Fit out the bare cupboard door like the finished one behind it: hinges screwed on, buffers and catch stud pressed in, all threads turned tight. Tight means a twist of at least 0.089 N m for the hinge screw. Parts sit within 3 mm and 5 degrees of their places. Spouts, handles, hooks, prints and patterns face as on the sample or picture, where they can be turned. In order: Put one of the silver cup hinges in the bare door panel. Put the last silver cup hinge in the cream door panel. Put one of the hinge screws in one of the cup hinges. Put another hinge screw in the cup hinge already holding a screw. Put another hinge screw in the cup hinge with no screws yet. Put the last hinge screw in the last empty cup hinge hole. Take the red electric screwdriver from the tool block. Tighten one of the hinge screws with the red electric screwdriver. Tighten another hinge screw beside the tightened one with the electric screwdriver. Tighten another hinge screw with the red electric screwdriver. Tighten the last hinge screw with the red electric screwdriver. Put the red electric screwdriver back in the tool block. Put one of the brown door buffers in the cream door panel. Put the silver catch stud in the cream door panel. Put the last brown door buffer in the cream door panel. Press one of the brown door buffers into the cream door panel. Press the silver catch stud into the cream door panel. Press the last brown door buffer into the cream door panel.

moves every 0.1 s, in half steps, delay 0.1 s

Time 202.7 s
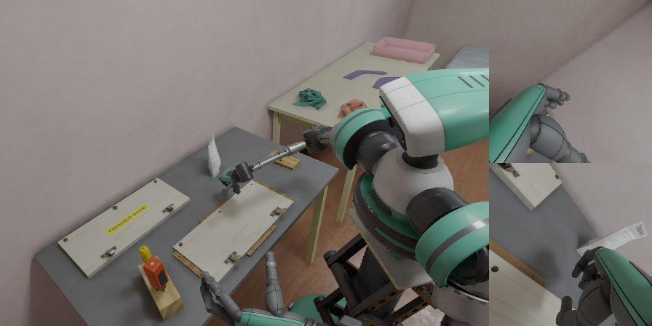C538 R482728496515596524430493571019t517523607i517571608m506543574r490540566l479539560e570669503 L493618323466492594594498534096t515512623i521394624m504394625r487393622l472396602e586688296

R555500575501540499500e525476520
R555500575501540499500
R555498575500540500500
R555498575500538500500
R555500575500538500500
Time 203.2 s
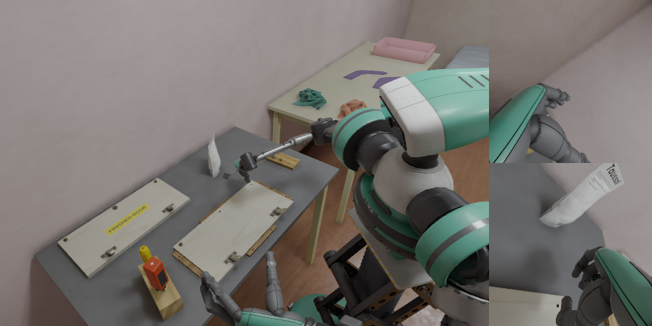C538 R496728515522596517460493591019t517523607i517571608m506543574r490540566l479539560e577664508 L493617323466492594594498534096t515512623i521394624m504394625r487393622l472396602e586688296

R555500575500540500500
R556500574499540499500
R556500574501540499500
R557502575501538499500
R556502576500538500500e516500502
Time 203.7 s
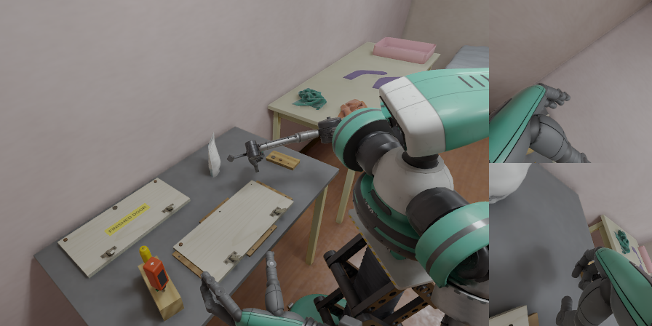C538 R511728535526596508494493600019t517523607i517571608m506543574r490540566l479539560e584665508 L493617323466492594594498534096t515512623i521394624m504394625r487393622l472396602e586688296

R555502575500538500500
R555502575500540500500
R555504572500540500500
R555508569500538500500
R548512562501536499500
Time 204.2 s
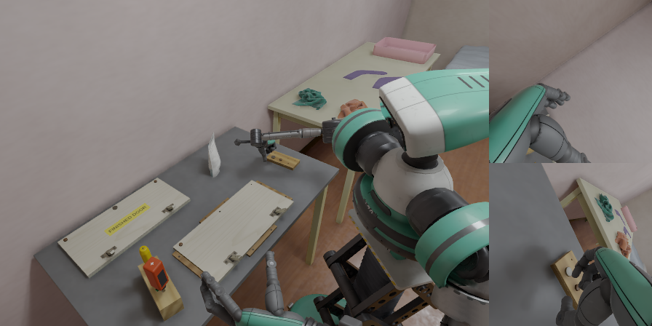C538 R526729554527596497529495595019t517523607i517571608m506543574r490540566l479539560e586666508 L493617323466492594594498534096t515512623i521394624m504394625r487393622l472396602e586688296

R540518553501534499500
R526522536503526500500
R514522517501518501500
R506514506
hold
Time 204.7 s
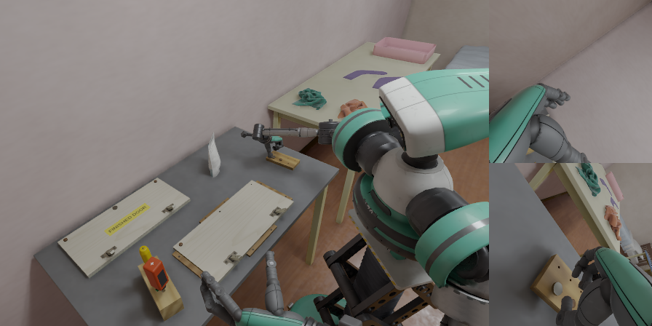C538 R533734563525596491551495586019t517523607i517571608m506543574r490540566l479539560e581667507 L493617323466492594594498534096t515512623i521394624m504394625r487393622l472396602e586688296

R500500500501500499500
hold
hold
R500512500
R499526499
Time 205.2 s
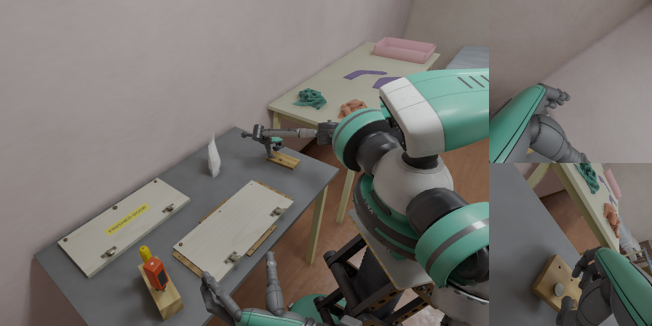C538 R533735564526596492552494585019t517523607i517571608m506543574r490540566l479539560e580668506 L493617323466492594594498534096t515512623i521394624m504394625r487393622l472396602e586688296

R500530497
R500522500
R500512500
hold
hold
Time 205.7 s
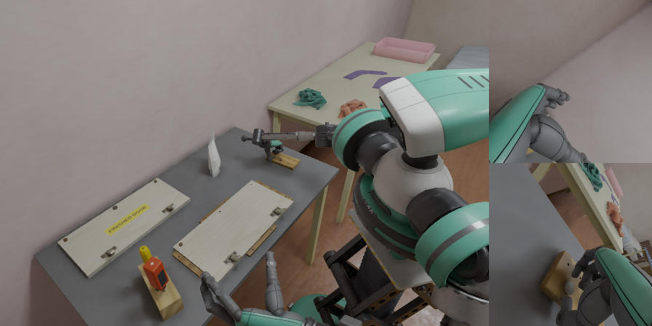C538 R533740563526596492552494585019t517523607i517571608m506543574r490540566l479539560e579669505 L493617323466492594594498534096t515512623i521394624m504394625r487393622l472396602e586688296

hold
R500502500t500505500i500495500
hold
R500504500i501495500
Rt500502500i501495500
Ri501495500
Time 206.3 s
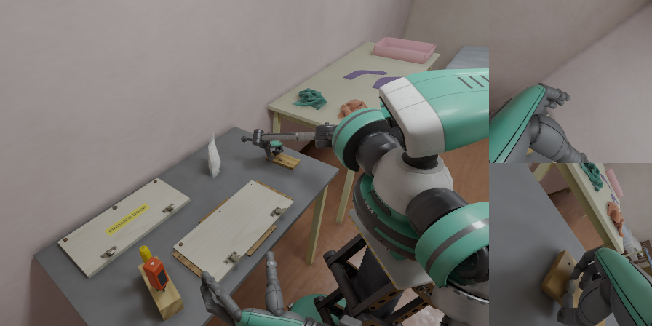C538 R533741563526596492551494586012t517528607i517565608m506543574r490540566l479539560e579670505 L493617323466492594594498534096t515512623i521394624m504394625r487393622l472396602e586688296

Rt500502500i500495500
Rt500503500i500495500
Rt500500499i500499499
Rt501501499i501498498m500500498r500500499l500500499
R500492500m500500497r500500497l500500497e503490506
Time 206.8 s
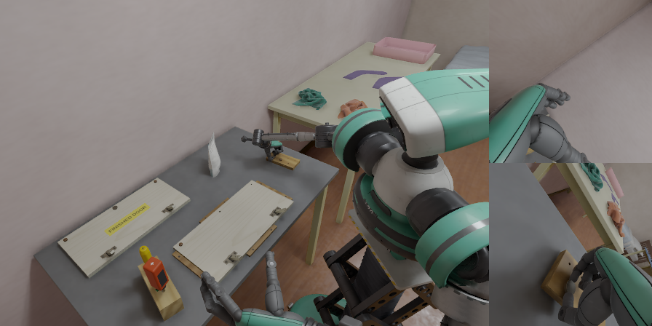C538 R533741563526596492551494586009t517528606i518561608m506543574r490540566l479539560e579670505 L493617323466492594594498534096t515512623i521394624m504394625r487393622l472396602e586688296

R499478499t500503500i500497499m500500497
R497470497500496500500m500500497r500500497
R497472494500490500500t500502499m500500497r500501498l500501498
R486474480500480500500
R476474463500470500500
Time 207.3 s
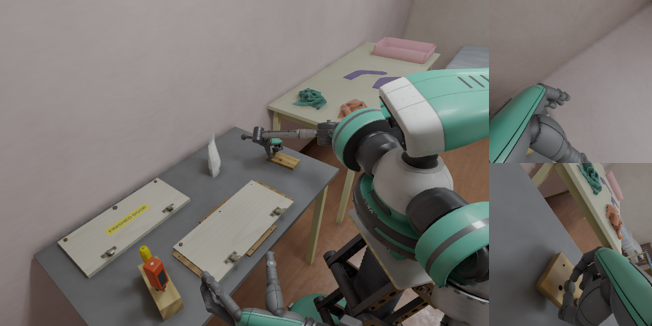C538 R532735562526596493547494588007t517530607i518561608m506543569r490540562l478540556e583667507 L493617323466492594594498534096t515512623i521394624m504394625r487393622l472396602e586688296

R465480448500464500500
R459484440500462500500
R455488432500460500500
R454490431499460499500e507490504
R454492431499460499500e500490506
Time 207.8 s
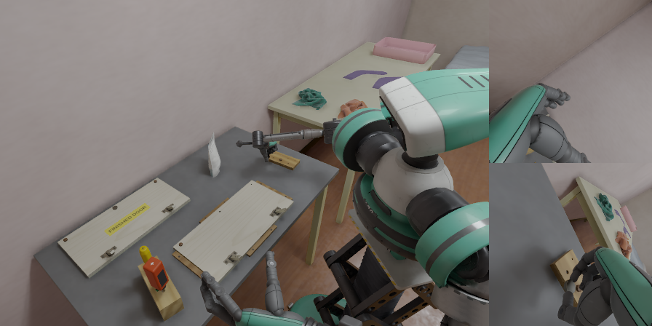C538 R522731548527596502515493599007t518530606i518561608m506543569r490541562l478541555e588665508 L493617323466492594594498534096t515512623i521394624m504394625r487393622l472396602e586688296

R452492432499460501500e497490506
R454494431499460501500
R454492431499460501500
R454494431500460500500
R454494431500460500500
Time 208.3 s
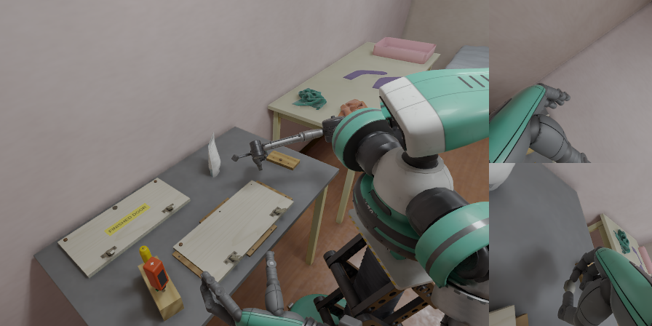C538 R510729530525596511479494598007t518530606i518561608m506543569r490541562l478541555e586663509 L493617323466492594594498534096t515512623i521394624m504394625r487393622l472396602e586688296

R454494431497460500500
R455496432497460500500e477488505
R455498432499460501500e474486505
R455498432500460500500
R454496431499460501500
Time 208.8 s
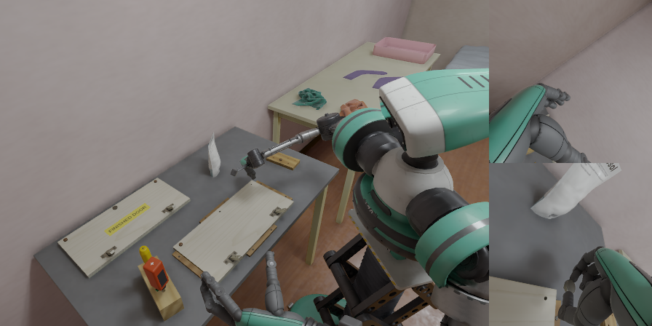C538 R498729513519596519446494584007t518530606i518561608m506543569r490541562l478541555e580660510 L493617323466492594594498534096t515512623i521394624m504394625r487393622l472396602e586688296

R454498431499460501500
R455500432499460501500
R455500432500460500500
R455500432500460500500
R455500432499460501500
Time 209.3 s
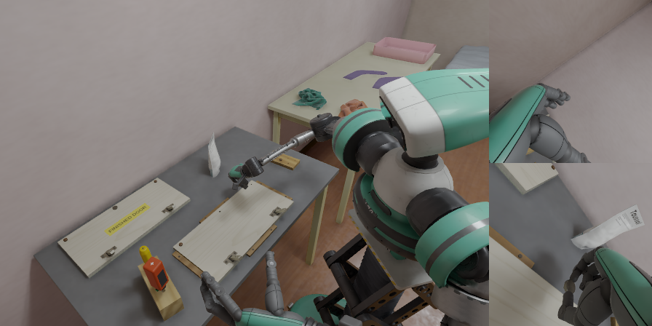C538 R486728495512596525419494559007t518530606i518561608m506543569r490541562l478541555e573663508 L493617323466492594594498534096t515512623i521394624m504394625r487393622l472396602e586688296

R455502432497460500500t499501499i501496498r500500499
R455504432497460500500
R456506434499460501500
R459510437499460501500
R466516447499462501500
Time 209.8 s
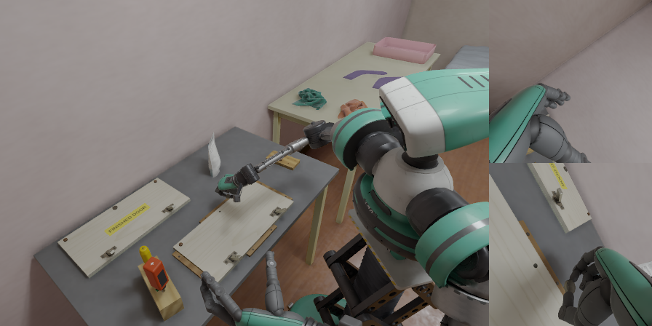C538 R474729477502596527404495526007t517530606i518561608m506543569r490541561l478540555e567669503 L493617323466492594594498534096t515512623i521394624m504394625r487393622l472396602e586688296

R474524458499466501500
R485530476499474501500
R495530489500482500500
R499518499500490500500
hold
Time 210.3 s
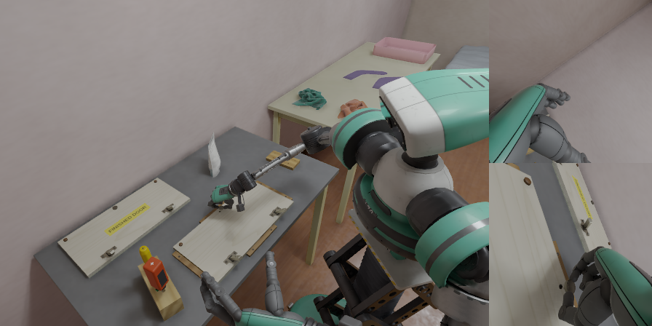C538 R469736470496596526400495502007t517530606i518561608m506543569r490541561l478540555e566671501 L493617323466492594594498534096t515512623i521394624m504394625r487393622l472396602e586688296

hold
hold
R496506504
R491512508
R490514510
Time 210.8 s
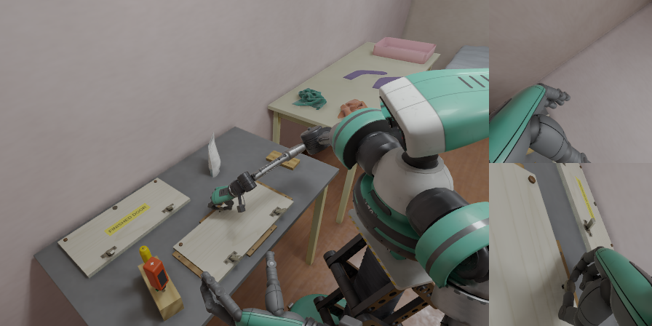C538 R468738470496596526400495502007t517530606i518561608m506543569r490541561l478540555e566671500 L493617323466492594594498534096t515512623i521394624m504394625r487393622l472396602e586688296

R490512507
R496510504
R499506501
R500504500
R500504500
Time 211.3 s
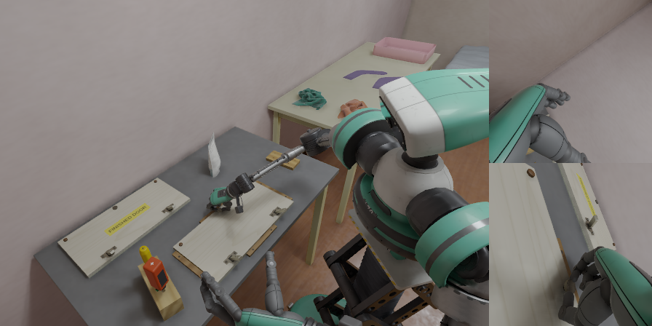C538 R466740471496597526400495502007t517530606i518561608m506543569r490541561l478540555e565673499 L493617323466492594594498534096t515512623i521394624m504394625r487393622l472396602e586688296

hold
R500502500
hold
hold
Ri500497499
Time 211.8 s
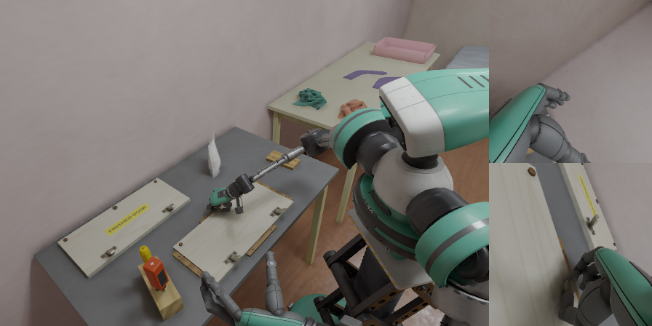C538 R466741471496597526400495502007t517530606i518561608m506543569r490541561l478540555e565673499 L493617323466492594594498534096t515512623i521394624m504394625r487393622l472396602e586688296

Rt500501500i500499500
Rt500499500i500501500
Rt500498500i500501500
Rt500497500i500502499
Rt500497500i500502499
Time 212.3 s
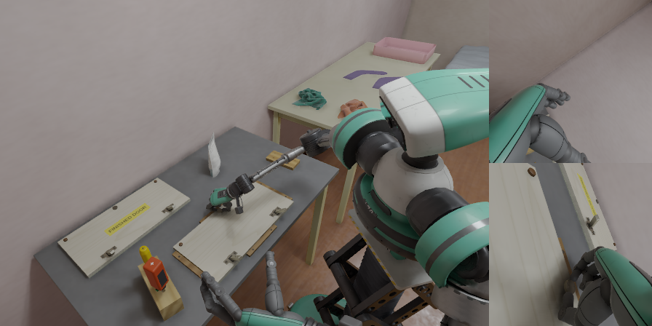C538 R466741471496597526400495502010t517528606i518563608m506543569r490541561l478540555e565673499 L493617323466492594594498534096t515512623i521394624m504394625r487393622l472396602e586688296

Ri500504500m500500501r500500501
Rt500500499m500500503r500500502l500500502
Rt500501500i499502500m500500504r500499503
Rm500500504r500499503
R500502500r500500502l500500501
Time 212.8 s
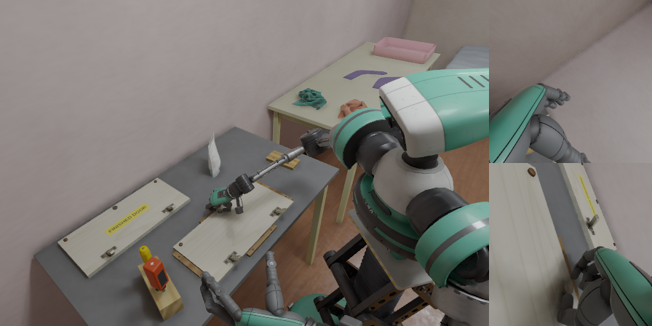C538 R466741471496597526400495502013t517527606i517567608m506543573r490540564l478540557e565673499 L493617323466492594594498534096t515512623i521394624m504394625r487393622l472396602e586688296

Rr500500502l500500501
R500498500
R500488500l501499502
R500478500
R501468501
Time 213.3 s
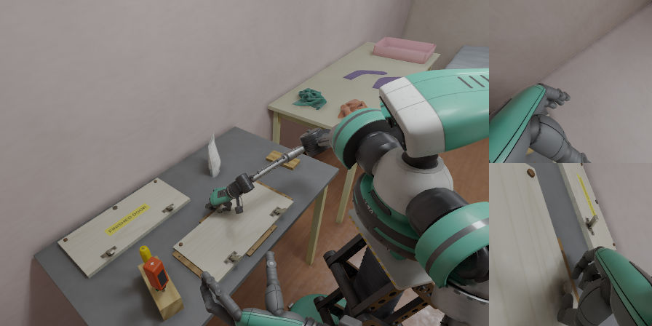C538 R466739471496596526400495502013t517527606i517567608m506543574r490540566l479540559e565672500 L493617323466492594594498534096t515512623i521394624m504394625r487393622l472396602e586688296

R500458500500502500500
R500436500500504500500e492468518
R500412500500506500500
R500394500500506500500
R500388500500506500500
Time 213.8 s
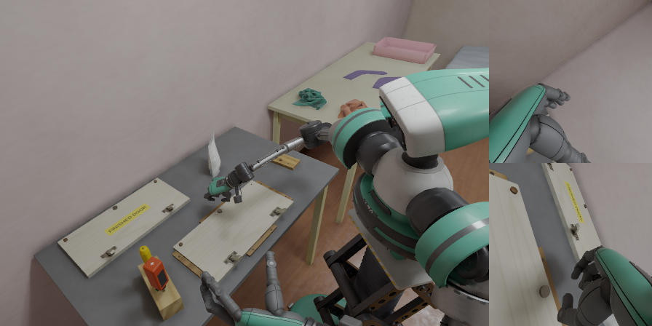C538 R466720472496596526400494505013t517527606i517567608m506543574r490540566l479539559e564664505 L493617323466492594594498534096t515512623i521394624m504394625r487393622l472396602e586688296

R500384500501508499500
R500384503501508499500
R497388517500508500500
R496398537499508499500
R495422568500510497500
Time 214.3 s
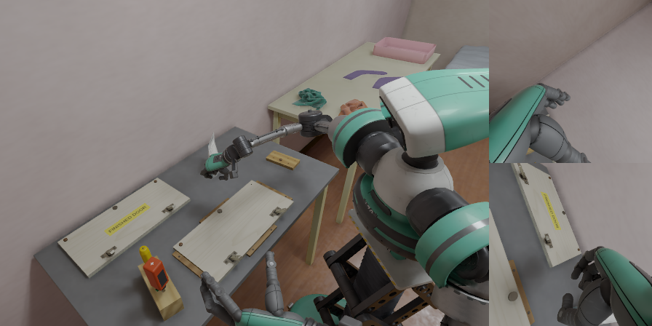C538 R466691475498596527401495512013t517527606i517567608m506543574r490540566l479539559e561653508 L493618323466492594594498534096t515512623i521394624m504394625r487393622l472396602e586688296

R492450593501510499500
R492480607501508499500
R491500610500506500500
R497510613500508500500
R505514616501510501500
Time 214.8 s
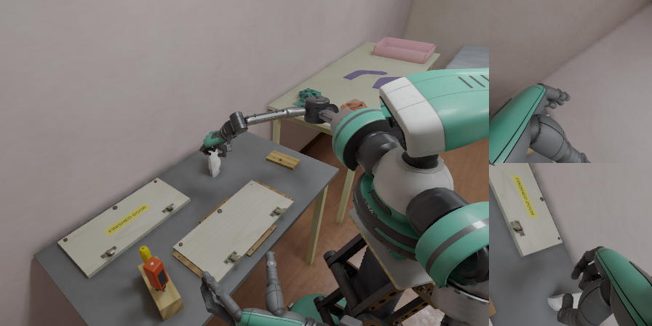C538 R464686502501596526402496519013t517527606i517567608m506543574r490540566l479539559e568646512 L493617323466492594594498534096t515512623i521394624m504394625r487393622l472396602e586688296

R513514615503510500500
R521516612503508500500
R534518608503508500500
R544522604503510500500
R555522596503512500500e543532493
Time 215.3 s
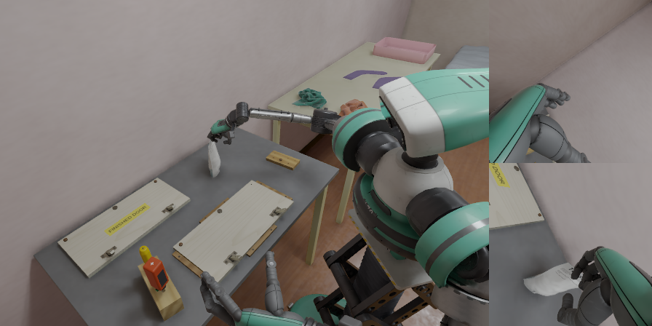C538 R471691531503596527404495527013t517527606i517567608m506543574r490540566l479539559e577658511 L493617323466492594594498534096t515512623i521394624m504394625r487393622l472396602e586688296

R567522588501510499500e550532491
R579524577500510500500e556536486
R587526569501510501500e560538482
R595524556503510500500
R602526547501510499500
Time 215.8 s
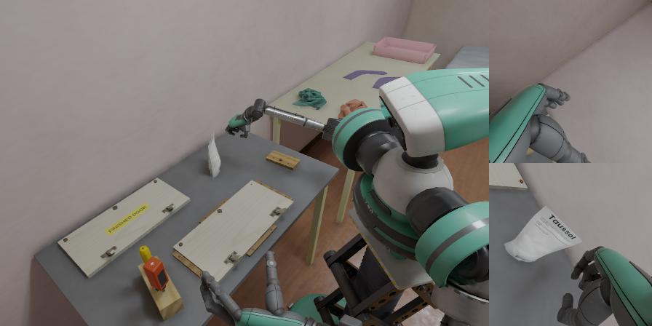C538 R492697551505596528407494536013t517527606i517567608m506543574r490540566l479539559e592667506 L493617323466492594594498534096t515512623i521394624m504394625r487393622l472396602e586688296

R604524537501510499500
R607526528501510499500
R610524520501508499500
R610526514501508499500e579514458
R606532510499508499500
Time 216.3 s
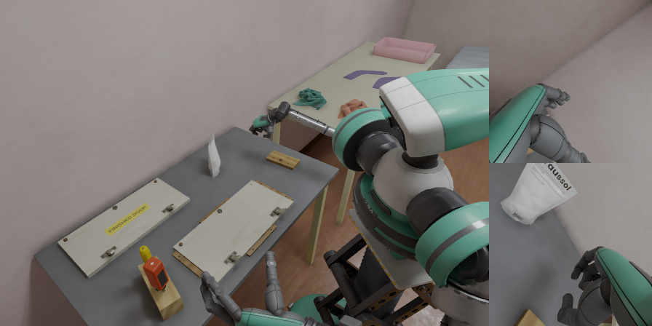C538 R520703558507596528410494543013t517527606i517567608m506543574r490540566l479539559e612674496 L493617323466492594594498534096t515512623i521394624m504394625r487393622l472396602e586688296

R602544506499508499500
R586566504500508500500
R566586503501508499500
R540600504501508499500
R518600502500508500500
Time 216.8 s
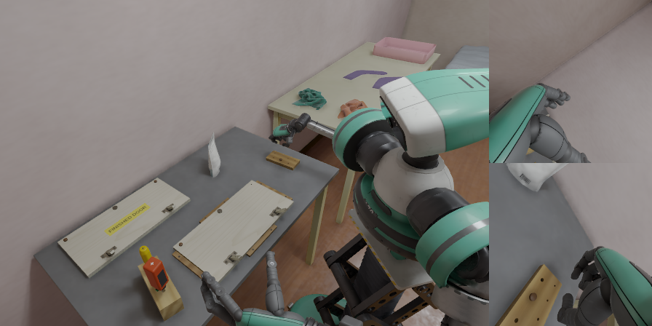C538 R540722559510596528413494549013t517527606i517567608m506543574r490540566l479539559e623679484 L494617323466492594594498534096t515512623i521394624m504394625r487393622l472396602e586688296

R506580500
R503556500500502500500
R501528499501502499500
hold
R499500499500500500500
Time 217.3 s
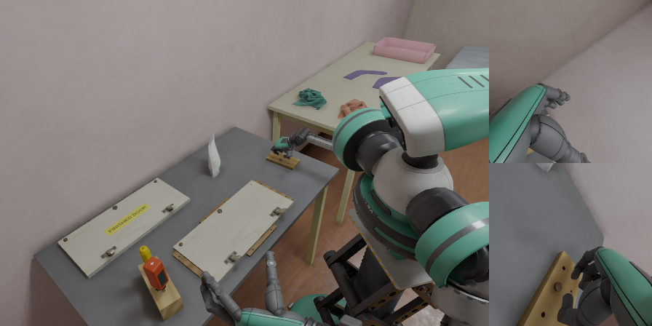C538 R541735559511595528415495552013t517527606i517567608m506543574r490540566l479539559e622683480 L493617323466492594594498534096t515512623i521394624m504394625r487393622l472396602e586688296

hold
hold
R497512500
R496524498
R497528497
R500524500
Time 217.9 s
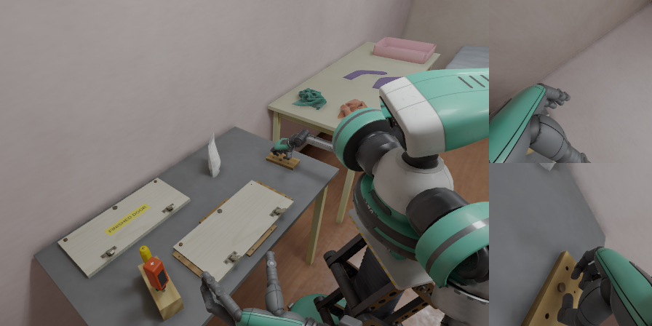C538 R541738559511596528415495552013t517527606i517567608m506543574r490540566l479539559e620684480 L493617323466492594594498534096t515512623i521394624m504394625r487393622l472396602e586688296

R500514500
hold
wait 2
R500500500t500505500i500495500
R500502500
R500504500
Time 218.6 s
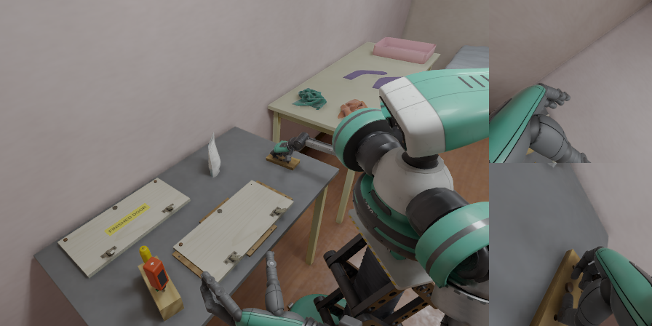C538 R541740559511596528415495552010t517529607i517565608m506543574r490540566l479539559e620685480 L493617323466492594594498534096t515512623i521394624m504394625r487393622l472396602e586688296

Ri500495500
R500502500t500501500i500495500
Rt501502500i501495500
Rt500499500i500499500
Rt501501499i501499499m500500499r500501499l500500499
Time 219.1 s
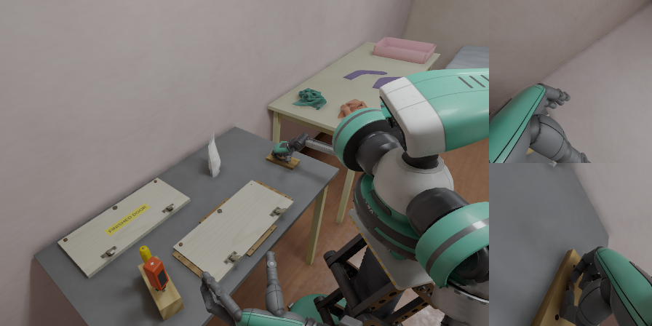C538 R541741559511595528415494552004t517532607i518559608m506543574r490540566l479539559e620685480 L493617323466492594594498534096t515512623i521394624m504394625r487393622l472396602e586688296

R501500501i500499499m500500497r500500497l500500497
R500490500t500503499i500497499
R499478499m500500497r500500497
R496466496500496500500m500500498l500501498
R492462488500492500500
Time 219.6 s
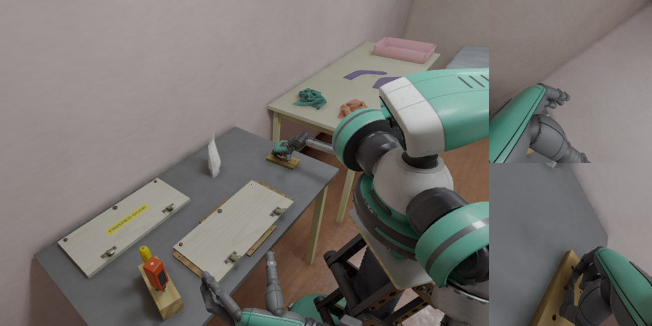C538 R541738559511596528415495552003t517533606i518559608m507543570r490540562l479540557e621684480 L493617323466492594594498534096t515512623i521394624m504394625r487393622l472396602e586688296

R473462465500486500500m500501498r499501499
R452466441500480500500
R437474422500476500500
R430480412500474500500
R427486409500474500500
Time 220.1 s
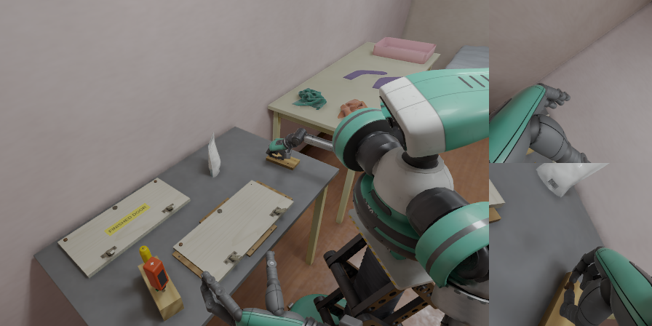C538 R530730545506595529407494537003t517533606i518559608m507544568r490541561l478541555e621683481 L493617323466492594594498534096t515512623i521394624m504394625r487393622l472396602e586688296

R427490409500474500500
R427496409499474501500
R427502409497474500500
R432512413497474500500
R438520423499476501500
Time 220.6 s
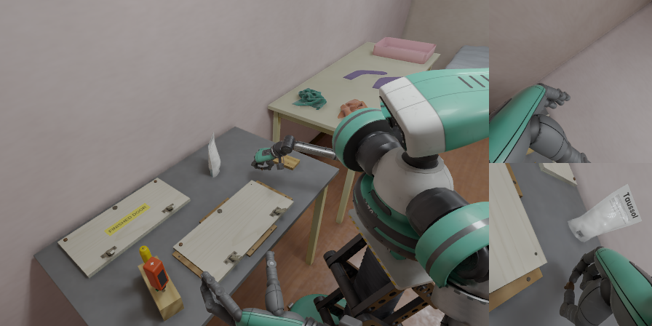C538 R511729521499596529401495514003t517533606i518559608m507544568r490541561l478541555e615686482 L493617323466492594594498534096t515512623i521394624m504394625r487393622l472396602e586688296

R460532449500480500500
R482538475500486500500
R496528493
hold
hold
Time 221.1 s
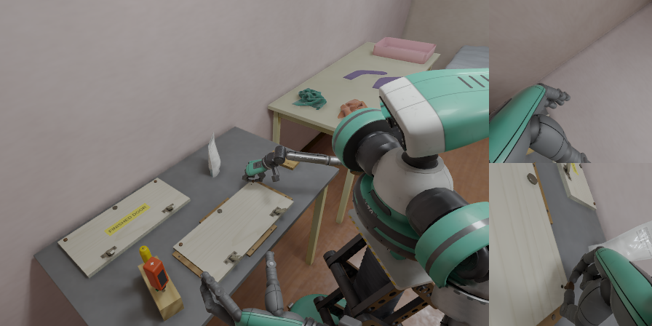C538 R503736512496596529400495502003t517533606i518559608m507544568r490541561l478541555e612687482 L493617323466492594594498534096t515512623i521394624m504394625r487393622l472396602e586688296

hold
R496506504
R491512508
R488514511
R490514510
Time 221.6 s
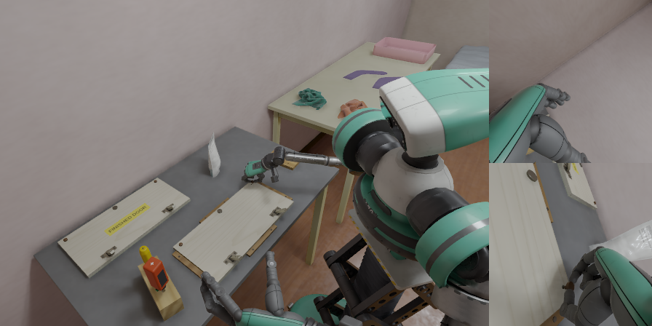C538 R502738513496596529400495502003t517533606i518559608m507544568r490541561l478541555e610688483 L493617323466492594594498534096t515512623i521394624m504394625r487393622l472396602e586688296

R494510506
R499506501
R501506501
R501506501
Rt501500500
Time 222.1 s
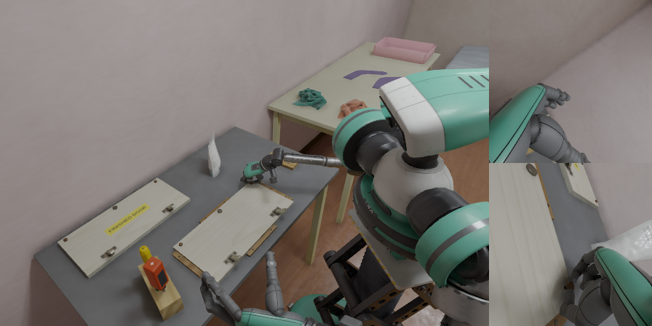C538 R501740514496596529400495502003t517533606i518559608m507544568r490541561l478541555e609688483 L493617323466492594594498534096t515512623i521394624m504394625r487393622l472396602e586688296

hold
hold
Rt499501500i500498499
Rt499500500i500501500
R500500500t499499500
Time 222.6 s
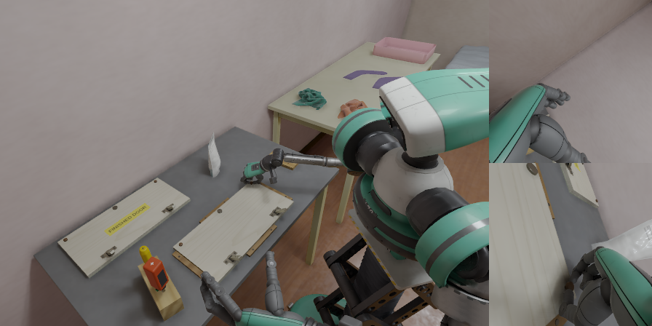C538 R501740514496596529400495502004t518532607i518559608m507544568r490541561l478541555e609688483 L493617323466492594594498534096t515512623i521394624m504394625r487393622l472396602e586688296

Rt500498500i500502500
Rt500497500i500502500
Ri499503500
Rt500496500i499506500m500500502r500500502l500500501
Rm500499504l500500502
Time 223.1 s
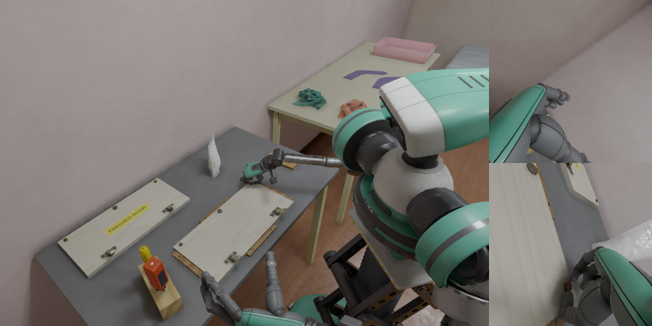C538 R501741514496596529400495502010t517529607i518564608m507544568r490541561l478541555e609688483 L493617323466492594594498534096t515512623i521394624m504394625r487393622l472396602e586688296

Ri500503499m500499505r500499503
Rr500500502l500500502
Rm500500502r500500502
R500500500m500500501r500500502
Rl501499501
Rm500500501
R500496500
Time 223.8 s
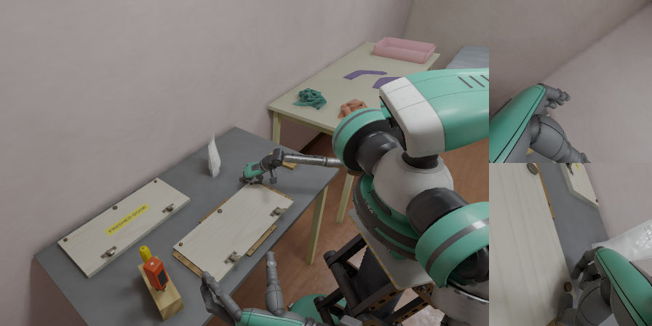C538 R501741514496596529400495502013t517527607i517567607m507543574r490540566l479540559e609688483 L493617323466492594594498534096t515512623i521394624m504394625r487393622l472396602e586688296

R500486500l500499501
R500478500
R501478501499502501500
R501482501494506506500
R503488500491512511500
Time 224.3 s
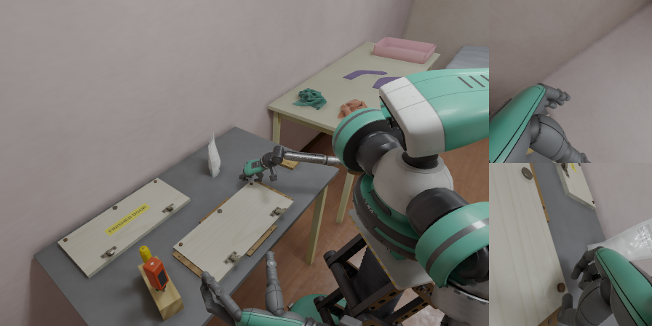C538 R501736514494596527400493504013t517527607i518567607m507543574r490540566l478539560e610688483 L493617323466492594594498534096t515512623i521394624m504394625r487393622l472396602e586688296

R503488500490518515500
R503486500487522518500
R503486500485524519500
R506486500484526521500
R506488497484526521500e514514459
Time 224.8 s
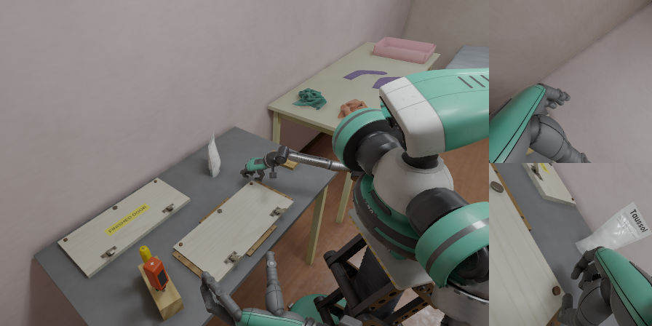C538 R502733514483597518405479525013t517527607i518567607m507543574r490540566l478539560e612692473 L493617323466492594594498534096t515512623i521394624m504394625r487393622l472396602e586688296

R509488497485526519500e518506469
R510490496485524519500e520502475
R510490493485522519500e520502475
R507494493488520517500e516502479
R504496496491514511500e510500485
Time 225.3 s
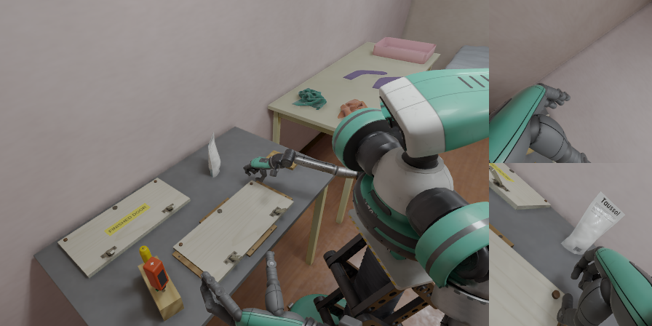C538 R503730512470595510418468547013t517527607i518567608m507543574r490540566l478539560e617693467 L493617323466492594594498534096t515512623i521394624m504394625r487393622l472396602e586688296

R501498499494508506500
hold
hold
hold
Rt504502501i499504502m500500501
Rt525515502i499518509m499499515r500499505l501500501
